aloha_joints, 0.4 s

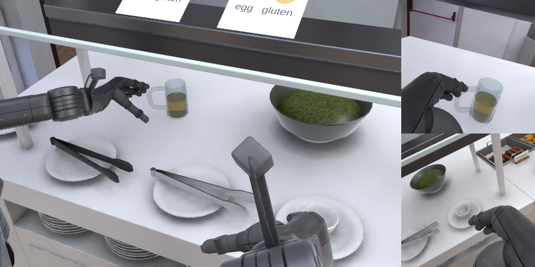R joints 90 35 -39 118 -92 87 -83, 386 -18 303, -20 75 -64, 98 11 -18, 96, tips 15 -12 123, 21 106 124, 4 106 125, -13 107 122, -28 104 102. L joints 97 116 -99 110 31 -31 118, 394 655 98, 79 -9 -61, -25 -95 -19, 96, tips 15 12 123, 21 -106 124, 4 -106 125, -13 -107 122, -28 -104 102. Torso joints 249. Camera 217 -358 721, 25 77 -58, 94 -33 -5
[1.695, 2.017, -1.723, 1.916, 0.542, -0.541, 2.065, 1.00, 0.015, 0.012, 0.123, 0.021, -0.106, 0.124, 0.004, -0.106, 0.125, -0.013, -0.107, 0.122, -0.028, -0.104, 0.102, 1.570, 0.609, -0.677, 2.063, -1.608, 1.525, -1.456, 1.00, 0.015, -0.012, 0.123, 0.021, 0.106, 0.124, 0.004, 0.106, 0.125, -0.013, 0.107, 0.122, -0.028, 0.104, 0.102, 0.249]

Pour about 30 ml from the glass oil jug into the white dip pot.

[1.668, 1.907, -1.685, 1.641, 0.705, -0.404, 2.048, 1.00, 0.015, 0.012, 0.123, 0.021, -0.106, 0.124, 0.004, -0.106, 0.125, -0.013, -0.107, 0.122, -0.028, -0.104, 0.102, 1.569, 0.610, -0.676, 2.063, -1.606, 1.525, -1.457, 1.00, 0.015, -0.012, 0.123, 0.021, 0.106, 0.124, 0.004, 0.106, 0.125, -0.013, 0.107, 0.122, -0.028, 0.104, 0.102, 0.249]
